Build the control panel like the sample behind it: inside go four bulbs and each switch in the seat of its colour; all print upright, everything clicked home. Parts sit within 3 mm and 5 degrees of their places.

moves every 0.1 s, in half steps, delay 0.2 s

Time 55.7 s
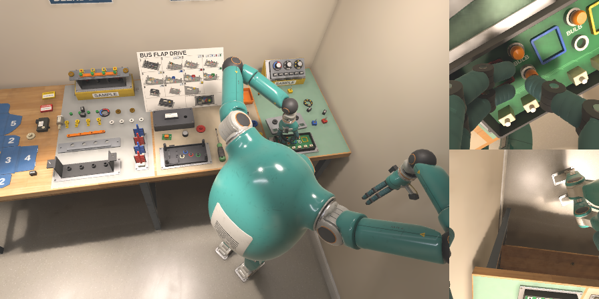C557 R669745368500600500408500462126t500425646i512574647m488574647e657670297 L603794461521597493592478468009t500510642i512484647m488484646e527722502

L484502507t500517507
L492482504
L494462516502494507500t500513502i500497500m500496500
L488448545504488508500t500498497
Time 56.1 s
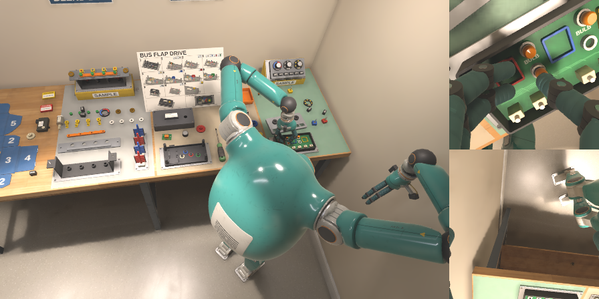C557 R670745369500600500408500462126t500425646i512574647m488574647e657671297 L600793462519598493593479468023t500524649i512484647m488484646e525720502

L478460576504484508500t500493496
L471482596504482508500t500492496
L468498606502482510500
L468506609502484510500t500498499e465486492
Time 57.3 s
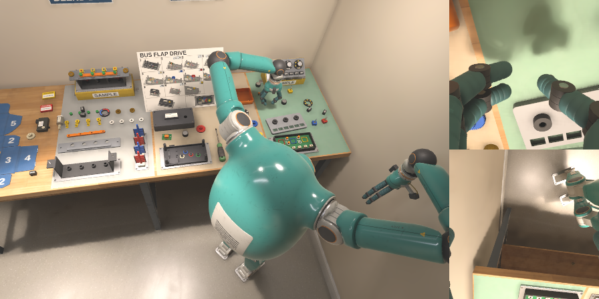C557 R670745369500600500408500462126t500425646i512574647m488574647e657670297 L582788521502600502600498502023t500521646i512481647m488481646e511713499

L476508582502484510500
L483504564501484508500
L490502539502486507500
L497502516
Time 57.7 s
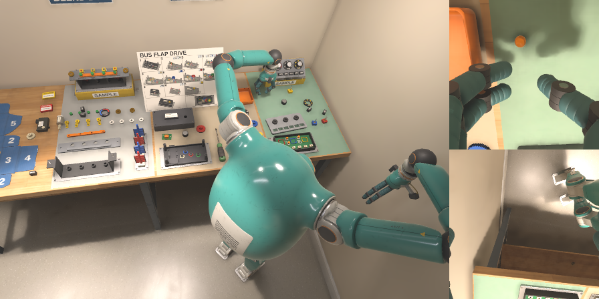C557 R670745369500600500408500462126t500425646i512574647m488574647e657670297 L576790541495600501599505515023t500521646i512481647m488481646e516717500

hold
hold
hold
hold
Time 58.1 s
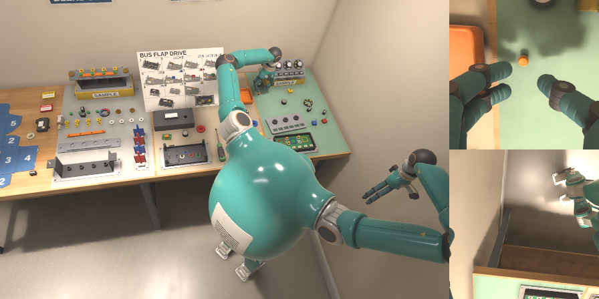C557 R670745369500600500408500462126t500425646i512574647m488574647e657670297 L575790544492600502598507519023t500521646i512481647m488481646e519718501

L496522502e502500501
L493540502
L494546500
L497538500
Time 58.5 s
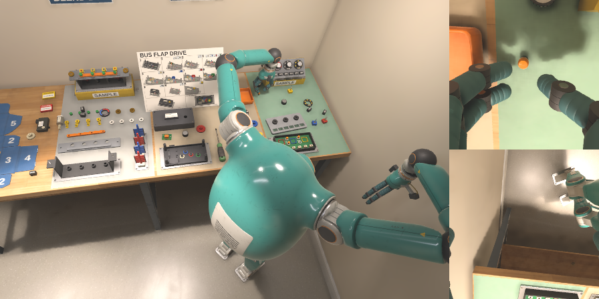C557 R670745369500600500408500462126t500425646i512574647m488574647e657671297 L574794544492600502598507519023t500521646i512481647m488481646e519718501

L498524499
L500508500
hold
Lt500495500i500505500m500504500
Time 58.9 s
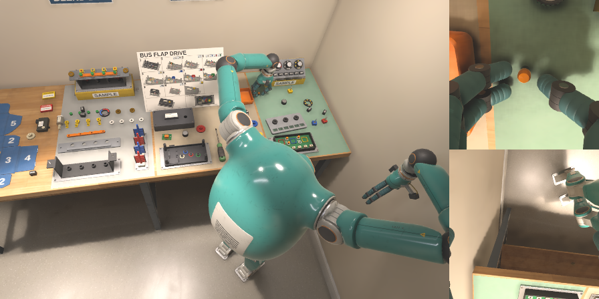C557 R670745369500600500408500462126t500425646i512574647m488574647e657671297 L574800544492600502598507519023t500521646i512481647m488481646e520721501

Li500506500
Lt500495500m500505500
Lt500495500i500506500m500505500
Lt500495500i500506500m500505500
Lt500495500i500506500m500505500
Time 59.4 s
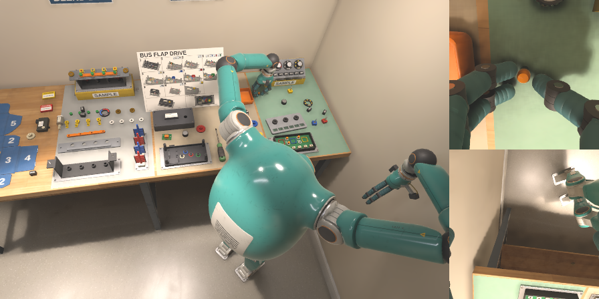C557 R670745369500600500408500462126t500425646i512574647m488574647e657671297 L574800544492600502598507519013t500516646i512486647m488485646e520721501

Lt500499500i500501499m500505500
Lm500505500
Lm500505500
Lt500498499m500502500
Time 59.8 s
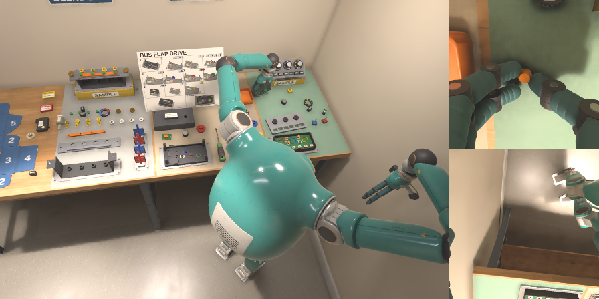C557 R670745369500600500408500462126t500425646i512574647m488574647e657671297 L574800544492600502598507519006t500513646i512489647m488491647e520721501

Lt500495498i500504499m500501499
Lt500492497i500507498m500503498
Lt500491496i500508497m500504497
Lt500492497i500509497
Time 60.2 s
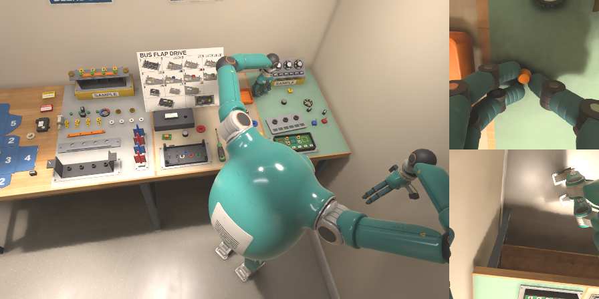C557 R670745369500600500408500462126t500425646i512574647m488574647e657671297 L574800544492600502598507519004t500512645i512489647m488494646e520721501

Lm500502499
hold
Lt500494498i500510496
hold
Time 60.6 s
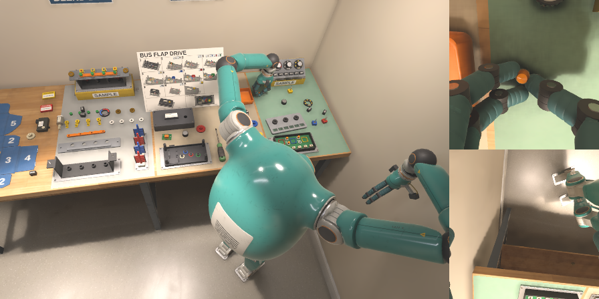C557 R670745369500600500408500462126t500425646i512574647m488574647e657671297 L574800544492600502598507519000t500510645i512488647m488497644e520721501

L500488500
L501472498
L504456493500504500500
L511450481500508500500
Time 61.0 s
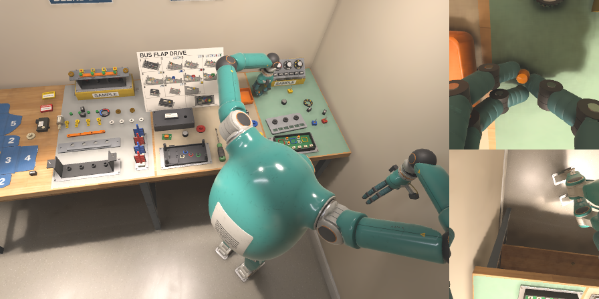C557 R670745369500600500408500462126t500425646i512574647m488574647e657671297 L574798544492600502598507519000t500510645i512488647m488497644e520721501

L526450457500512500500
L540458431499514502500
L548464415500514503500
L551470412502514501500
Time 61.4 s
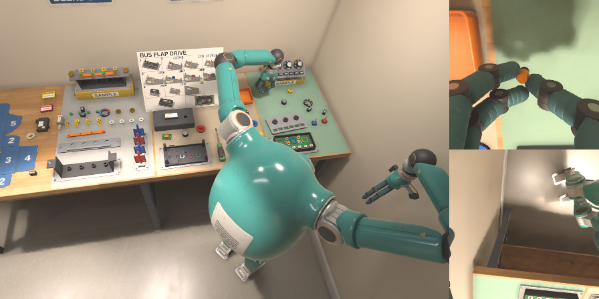C557 R670745369500600500408500462126t500425646i512574647m488574647e657671297 L578788537493600503599507513000t500510645i512488647m488497644e518716501

L552476408500514500500
L553480406499514502500
L553484406499514502500e540490502
L555486407500516500500e547492500
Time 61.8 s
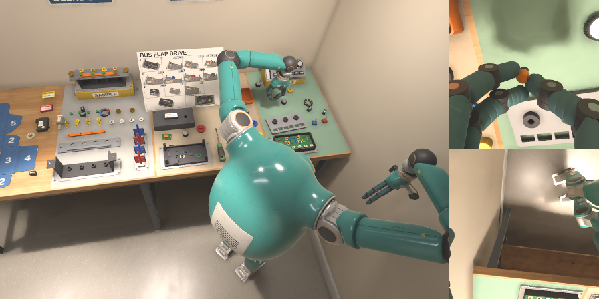C557 R670745369500600500408500462126t500425646i512574647m488574647e657671297 L589782518492600505600508502000t500510645i512488647m488497644e521713501

L555490407500514500500e552498500
L553492406499514502500e559500498
L553500406499514502500
L555502407500514500500
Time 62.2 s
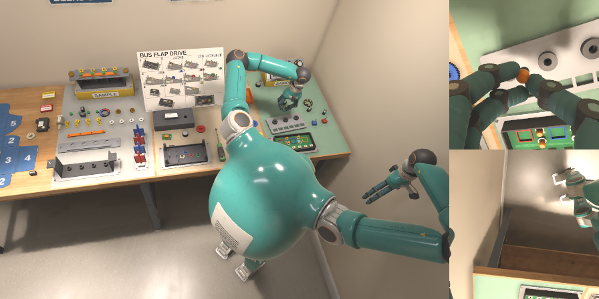C557 R670745369500600500408500462126t500425646i512574647m488574647e657671297 L601779498492600506599508491000t500510645i512488647m488497644e530711501

L553510406500514500500
L552516408500514500500
L549528418500516500500
L540536431500514500500i500511495
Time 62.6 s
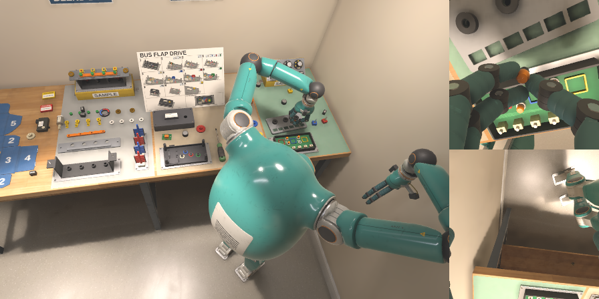C557 R670745369500600500408500462126t500425646i512574647m488574647e657670297 L613780477492599507598509480000t500510645i512488647m488497644e546713500

L527540450500514500500
L517536470500514500500
L509522486
L501508496500502500500
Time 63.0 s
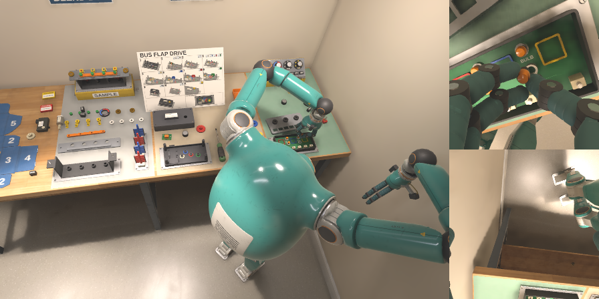C557 R670745369500600500408500462126t500425646i512574647m488574647e657670297 L620788464492599508595510470000t500510645i512489647m488497644e560718496

hold
hold
L498512499
L498522496
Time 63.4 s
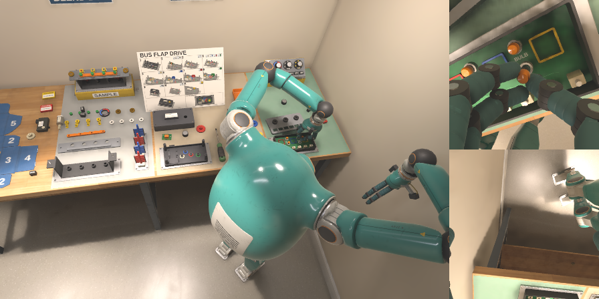C557 R670745369500600500408500462126t500425646i512574647m488574647e657671297 L621790463492599509594510468000t500510645i512489647m488498644e562720495

L497524495
L498516496
L498512496
L498510496
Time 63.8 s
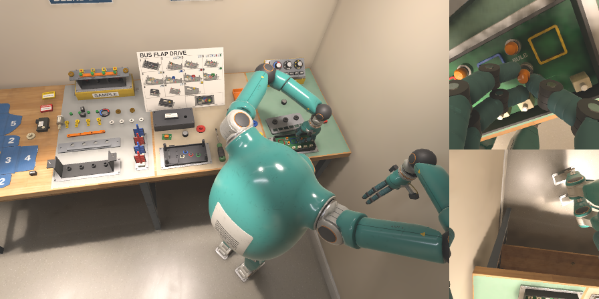C557 R670745369500600500408500462126t500425646i512574647m488574647e657671297 L621794462492599508594510468000t500510645i512489647m488498644e562722495

L500510497e500498500
L500508497
hold
hold
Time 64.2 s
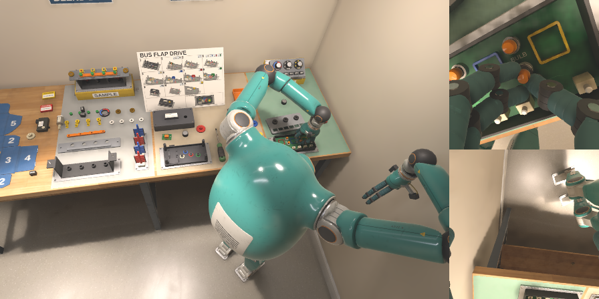C557 R670745369500600500408500462126t500425646i512574647m488574647e657670297 L620796461492599508594510468000t500510645i512489647m488498644e563723495

hold
L500502500
L500504500t500496498i500508497
Lt500499499i500503499
Lt500501500i500499500m500499500
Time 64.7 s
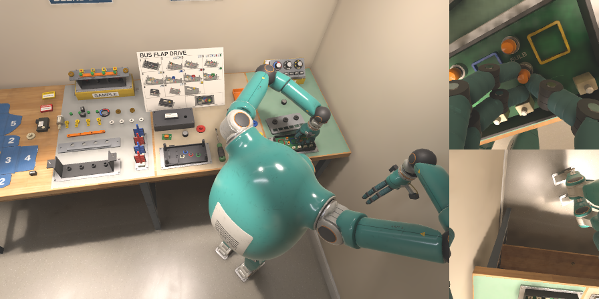C557 R670745369500600500408500462126t500425646i512574647m488574647e657670297 L620796461492599509594510468000t500510645i512489647m488498644e563723494

Lt500502500i500498500m500497500
Lt500503500i500497500m500496500
Lt500504500i500496500m500495500
Lt500504500m500492502
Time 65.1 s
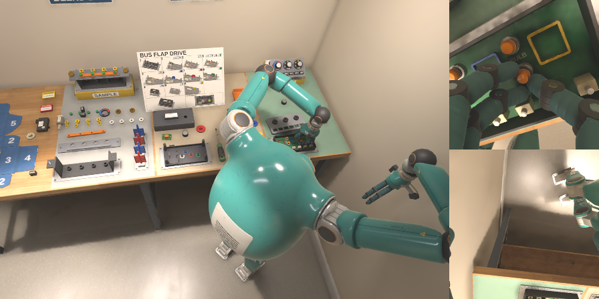C557 R670745369500600500408500462126t500425646i512574647m488574647e657670297 L620797461492599508594510468003t500512645i512487647m488497644e563723494

Li500499500m500492502
L500498500m500493502
L500484500
L499470502498500496500
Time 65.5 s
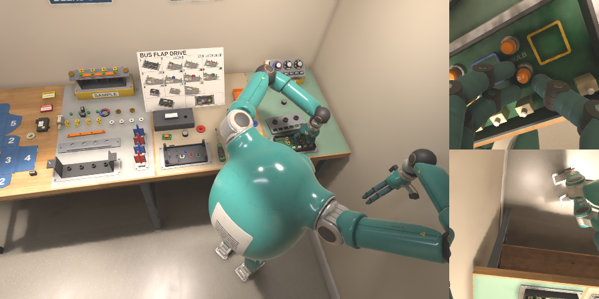C557 R670745369500600500408500462126t500425646i512574647m488574647e657670297 L620797461492599508594510468013t500516645i512484647m488489645e563723494

L491470508492500485500
L481478513485500477500
L475492518482500472500m500499501
L475504518482500469500
